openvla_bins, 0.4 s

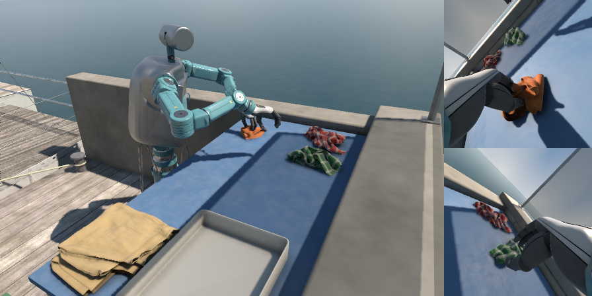R 226 -99 1472, 37 81 46, 92 -39 -5, 40, tips 15 20 124, 21 74 125, 4 74 126. L 147 -107 1789, 6 90 44, -83 -20 52, 4, tips 15 -48 123, 20 -66 124, 4 -66 123. Base. Camera 752, -3 -89 -46

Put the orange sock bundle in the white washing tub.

128 128 128 128 128 128 105 128 128 128 128 128 128 128 128 128 131 109 116 121 130 119 0 128 128 128 128 128 128 128 128 128 128 128 128
